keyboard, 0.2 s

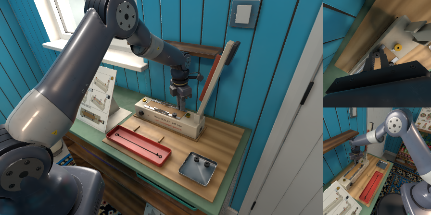R 60 496 684, 3 100 4, 41 2 -91, 18. Base. Camera 600, -3 59 81, 100 6 0

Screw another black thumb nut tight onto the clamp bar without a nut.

> i1 e24 j1 x3
